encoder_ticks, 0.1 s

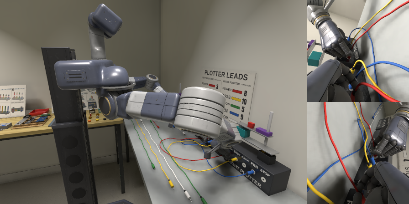R joints 57 94 -121 86 -31 25 63, 545 -227 41, 55 -1 -83, -1 100 -2, 0, tips 19 38 104, 19 52 106, 7 45 63, -10 42 56, -22 41 51. L joints 19 84 -115 84 49 -9 1, 542 -78 42, 55 -16 -82, 2 98 -18, 0, tips 20 -38 104, 20 -51 102, 7 -44 63, -10 -42 57, -22 -42 51. Torso joints 525. Base. Camera 40 -736 486, 29 92 -27, 95 -30 -1
2696,3116,673,3032,1692,2332,2766,0,19,38,104,19,52,106,7,45,63,-10,42,56,-22,41,51,2268,3007,737,2999,2600,1942,2063,0,20,-38,104,20,-51,102,7,-44,63,-10,-42,57,-22,-42,51,525,0,0,2048

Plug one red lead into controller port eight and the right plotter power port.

2683,3113,678,3004,1694,2338,2766,0,20,55,94,23,35,95,7,44,63,-11,42,57,-21,41,51,2247,3042,698,2956,2646,1981,2063,0,20,-55,95,23,-38,98,7,-44,63,-10,-42,56,-22,-42,51,526,0,0,2048
